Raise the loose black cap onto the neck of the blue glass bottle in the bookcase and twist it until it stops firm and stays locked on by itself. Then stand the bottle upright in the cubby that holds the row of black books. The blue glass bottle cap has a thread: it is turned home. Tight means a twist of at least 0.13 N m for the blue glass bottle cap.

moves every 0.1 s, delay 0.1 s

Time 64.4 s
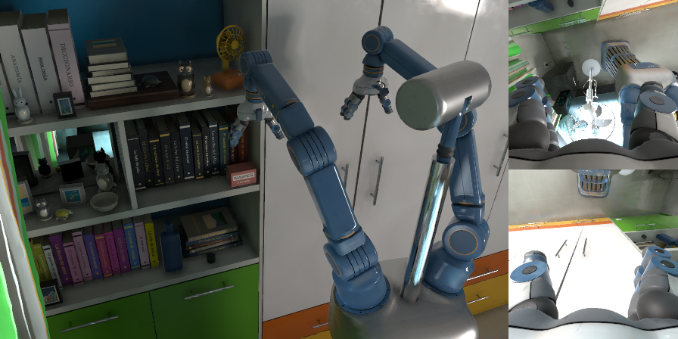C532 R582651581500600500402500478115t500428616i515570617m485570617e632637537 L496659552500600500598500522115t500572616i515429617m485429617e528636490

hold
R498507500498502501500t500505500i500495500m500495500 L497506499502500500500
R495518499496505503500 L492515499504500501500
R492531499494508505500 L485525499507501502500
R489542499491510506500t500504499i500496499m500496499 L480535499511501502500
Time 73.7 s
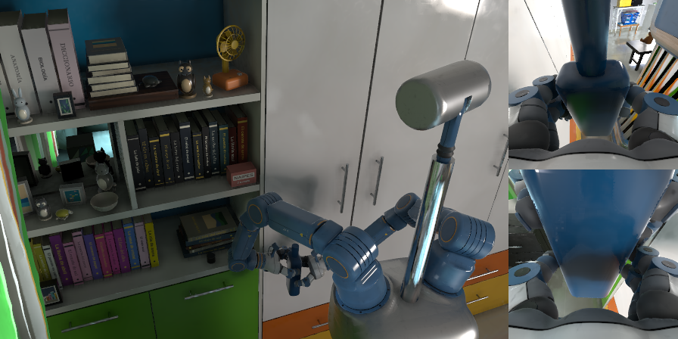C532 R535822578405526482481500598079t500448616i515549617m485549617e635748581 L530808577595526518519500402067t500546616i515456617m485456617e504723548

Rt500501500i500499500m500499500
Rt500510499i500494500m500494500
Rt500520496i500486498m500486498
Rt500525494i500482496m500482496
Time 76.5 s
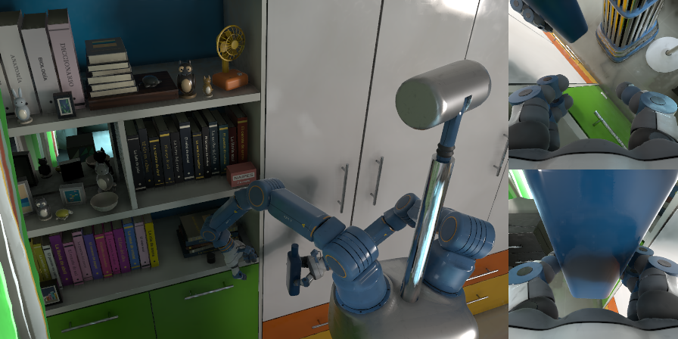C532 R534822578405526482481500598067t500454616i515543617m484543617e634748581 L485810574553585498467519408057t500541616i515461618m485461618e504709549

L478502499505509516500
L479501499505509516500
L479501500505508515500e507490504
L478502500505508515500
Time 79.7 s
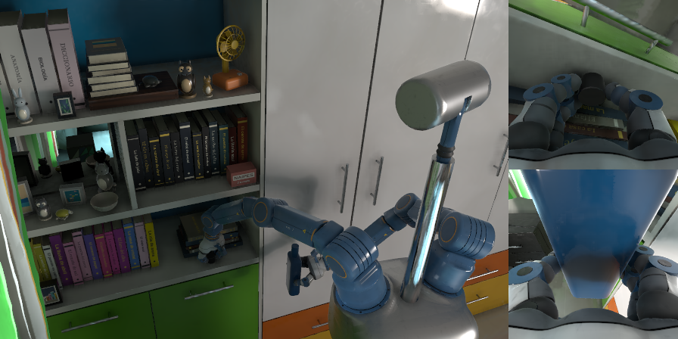C532 R534822578405526482481500598067t500454616i516543617m485543617e634748581 L451820600489599511427500431027t500525616i515477618m485475617e508728550

Li500500499m500504500
Lm500505500
Lt500499500m500501500
Lt500496499i500503499m500501499
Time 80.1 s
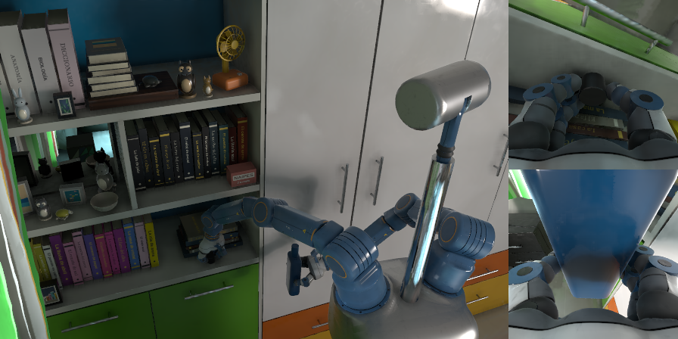C532 R534822578405526482481500598067t500454616i516543617m485543617e634748581 L451820600489599511427500431027t500527616i515477617m485478618e508728550

Lt500494498i500504499m500502499
Lt500495498i500503499m500502499
Li500503499m500503498
Lt500495498i500504498m500504498
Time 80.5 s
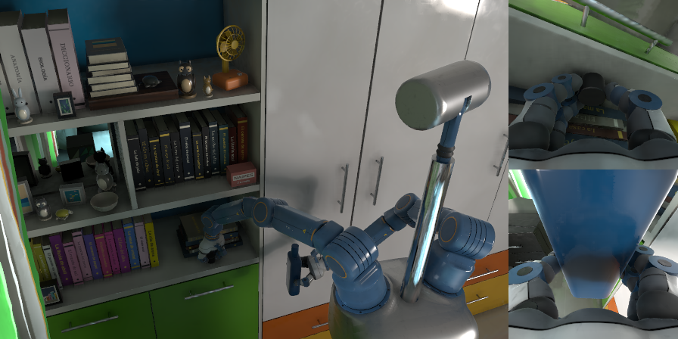C532 R534822578405526482481500598067t500454616i516543617m485543617e634748581 L451820600489599511427500431024t500525615i516478617m485478617e508728550

L501498498500499500500i499505498
L506494494500497500500
L512489488500493500500
L522489477500485500500m501504498e518455517
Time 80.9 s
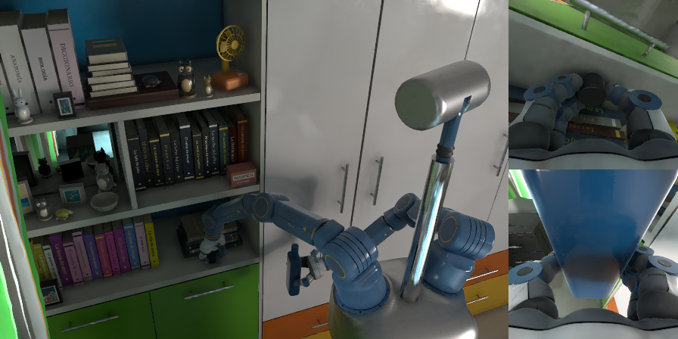C532 R534822578405526482481500598067t500454616i516543617m485543617e634748581 L451819599489599511429500430024t500524615i516478617m484479617e509724552

L530492468500479500500e523455516
L535493464500475500500t500495498
L538492463499472500500t500494497i499506498m501505498
L539482471499469500500t500493497
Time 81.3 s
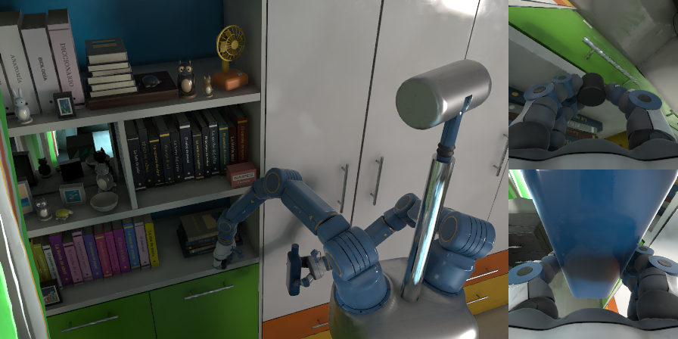C532 R534822578405526482481500598067t500454616i516543617m485543617e634748581 L466815585486599508457501410023t500524615i516478617m484479616e517705558

L539471481499466499500i499507497
L538463491499465499500t500493497m501506498
L536459497499465500500e556476510
L535458499500465500500e558479506
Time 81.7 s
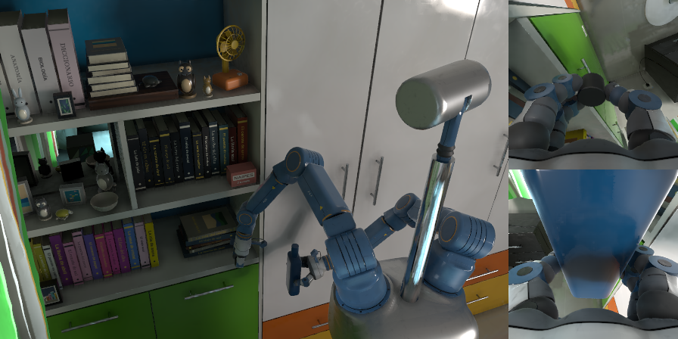C532 R534822578405526482481500598067t500454616i516543617m485543617e634748581 L482802578484599499507500400023t500524615i516478617m484479617e533689562

L535458499500465500500e555483502
L535458499499465499500e553486499
Ri500479495m500479495 L536460498499465499500
L539467496499462500500
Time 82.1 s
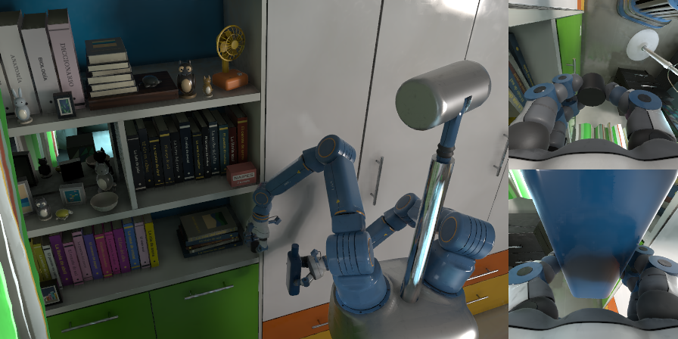C532 R534822578405526482481500598067t500454616i516543617m485543617e634748581 L498783578487599492557501418023t500524615i516478617m484479617e558680563

L544477493499459500500
L548489489499457500500e544503493
L548499487500457500500e541507493
L544502488500461500500e533506492
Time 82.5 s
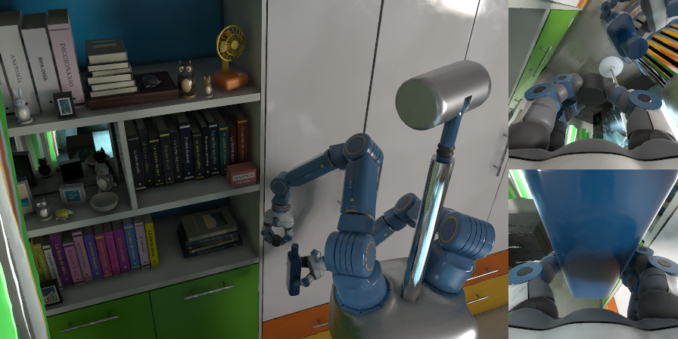C532 R534822578405526482481500598067t500454616i515543617m484543617e634748581 L517775574494599485594501467023t500524615i516478617m484479617e578677559

L538502489500466499500e527503491
L528502491500474499500
L519501494500483500500
L510500497500491500500t500495499i498505498m502504499
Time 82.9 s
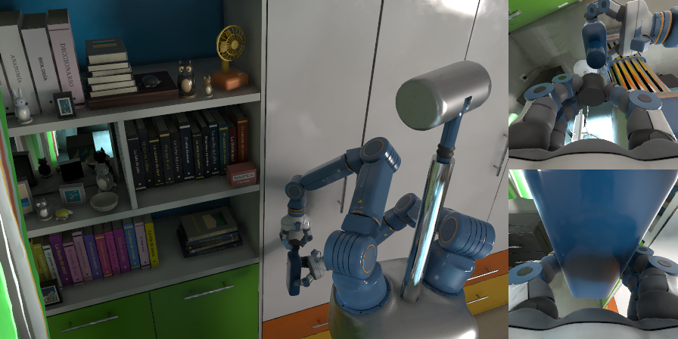C532 R534822578405526482481500598067t500454616i515543617m484543617e634748581 L532776570502599485599500513023t500524615i516478617m484479617e590679556

Lt500496499m502503499
L500500499
Lt500495498
L500500500
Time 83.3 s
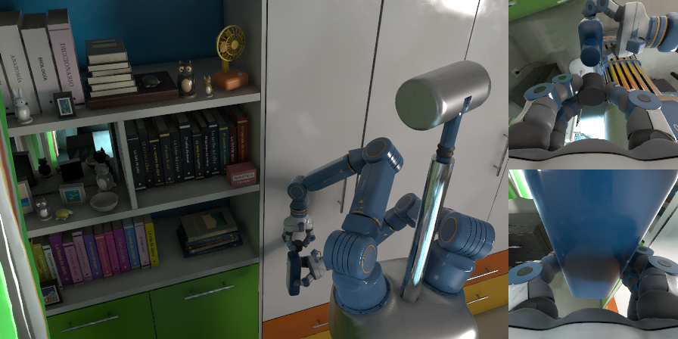C532 R534822578405526482481500598067t500454616i515543617m484543617e635748581 L534776570502599485598500518023t500524616i516478617m485479617e592679555

L500502503505500501500
L499505507512500503500
L499506508516500504500e499489495
L499505507516500504500e498489495
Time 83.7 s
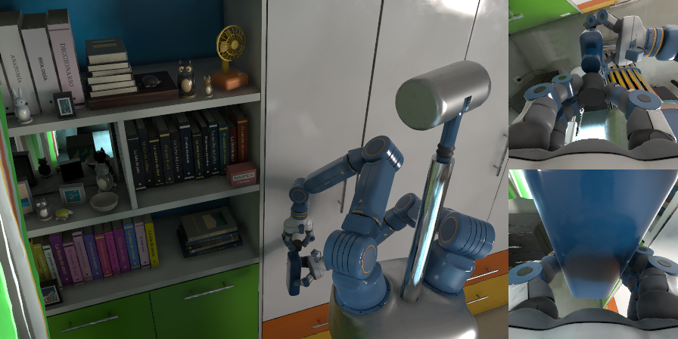C532 R534822578405526482481500598067t500454616i515543617m484543617e635748581 L534778572500600497598501518023t500524616i516478617m485479617e592677554

L498504506511500503500
L499502505
L499501505
L499501506
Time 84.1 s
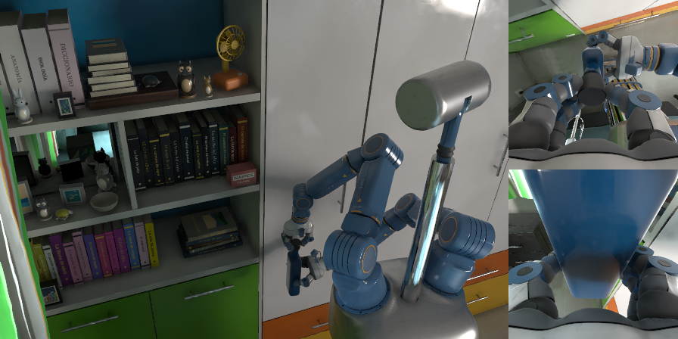C532 R534822578405526482481500598067t500454616i515543617m484543617e634748581 L533780575496599509598502518023t500524616i516478617m485479617e591674553

L500501505496500499500
L501501503492500499500
L499501502490500499500
L498502501490500498500
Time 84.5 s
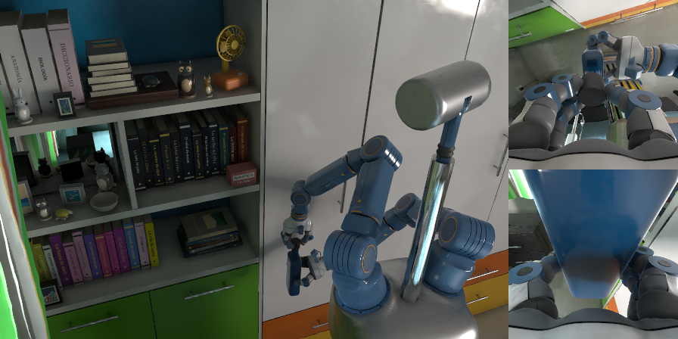C532 R534822578405526482481500598067t500454616i515544617m484543617e634748581 L533780577497600503598502518023t500524616i516478617m485479617e591677554

L499502500492499498500
L501502500493500499500
L502502500493500499500
L501503499493500499500
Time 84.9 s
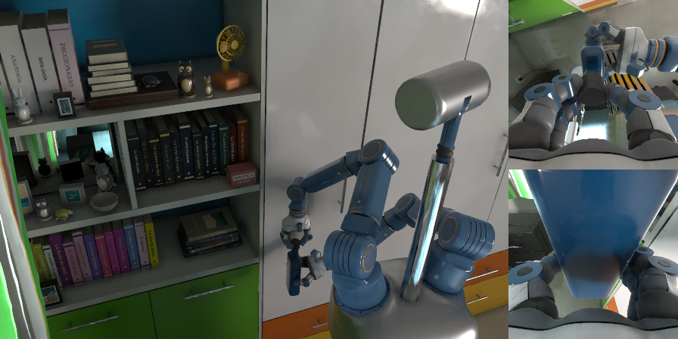C532 R534822578405526482481500598067t500454616i515543617m484543617e634748581 L533781577500599489598502518023t500524616i516478617m485479617e590682557

L499502499
L499501499499500500500
hold
hold
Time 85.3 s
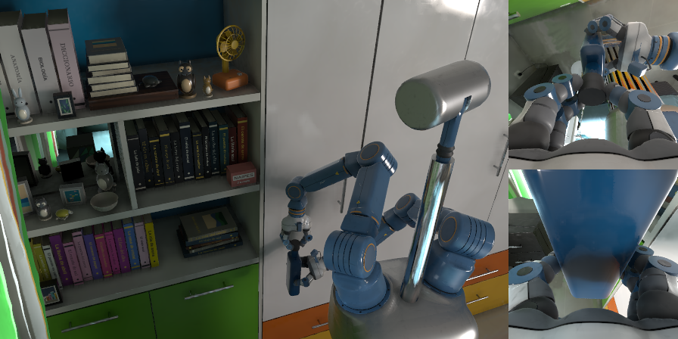C532 R534822578405526482481500598067t500454616i515543617m485543617e635748581 L532782577501599484598502518023t500524616i516478617m485479617e589684558

L501503499
L500506500t500492497i498507497m502506497
L500507500t500490495i498509496m502508496
L500507499500502500500i498510496
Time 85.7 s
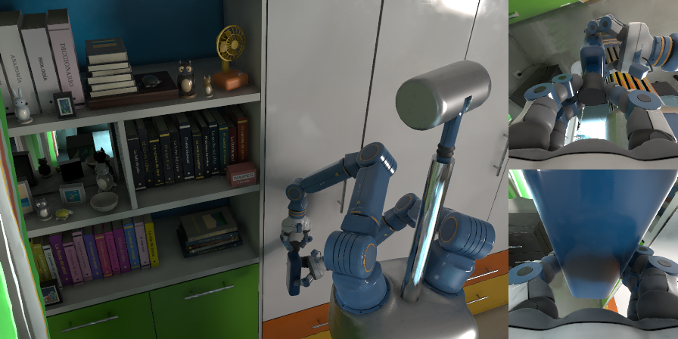C532 R534822578405526482481499598067t500454616i515543617m485543617e635748581 L532784577500599484598502518023t500524615i516478617m485479617e589685559

L501504499500511500500t500490495m502508496e502503500
L501501499500522500500t500489495i498511495m502510495e504500498
L501501498500533500500t500488494i498513494m502511495
L501501498500541500500t500486493i498514493m502512494
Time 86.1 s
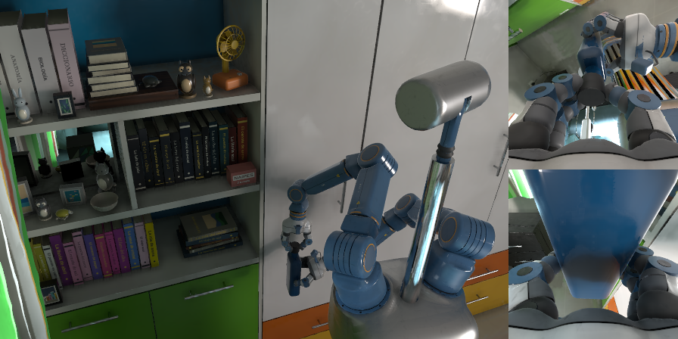C532 R534823578405526482481499598067t500454616i514543617m484543617e634749581 L532785577496599484600503494022t500523615i516478617m485479617e590686559

L501501498499544500500e501489495
L501501498499544500500i497514493
L501502498500544500500e494484495
L501502498500545499500
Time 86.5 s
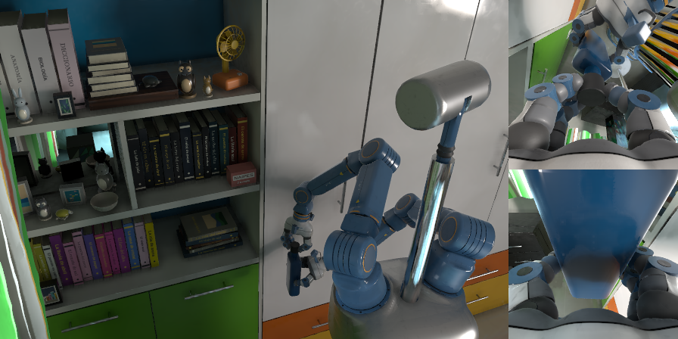C532 R534823578405526482481499598067t500454616i514543617m484543617e634748581 L533785577487599489576503435021t500523615i516479617m484480617e590680556

Ri502479495m503479495 L500501498499545499500
L500501498499544500500e477479496
L500501498500544500500
L500501498500545500500
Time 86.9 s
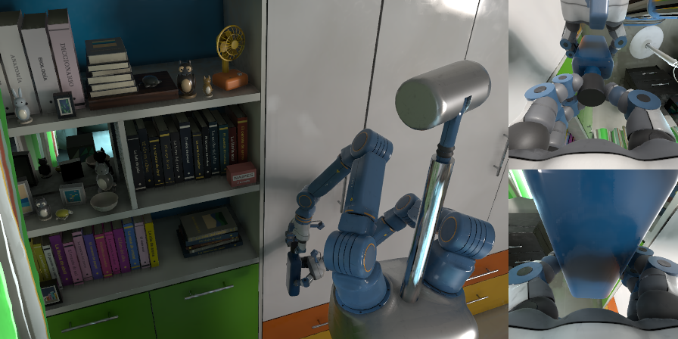C532 R534823578405526482481500598067t500454616i515543617m484543617e634748581 L533786577484599499519503402021t500523615i516479617m484480617e582670554

L499502498499545500500
L499502498499544500500
L499501498500544500500m504512494
L500501499500545500500
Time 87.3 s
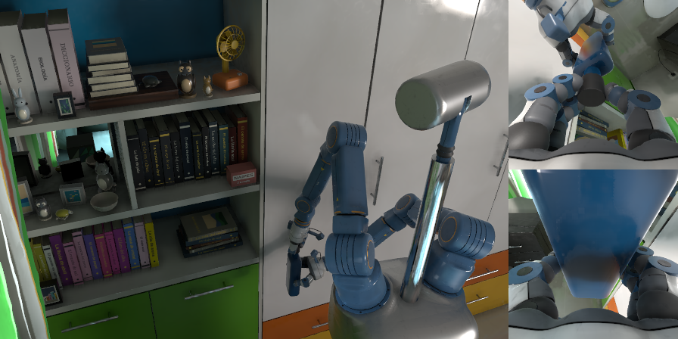C532 R534823578405526482481499598067t500454616i515543617m484543617e634749581 L532786576487599509454502411021t500523615i516479617m484480617e562661551

L500501499500545500500
L499501499500544500500
L499502499500544500500
L500502500500545500500
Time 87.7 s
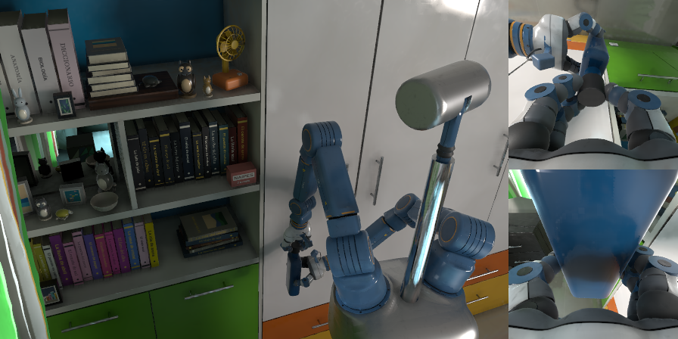C532 R534823578405526482481499598067t500454616i515543617m485543617e634749581 L532786576495599515412503452021t500523615i516479617m484480617e543658546

L500501500500545500500
L500501499500544500500
L500502499500544500500
L500502500500544500500e482506496
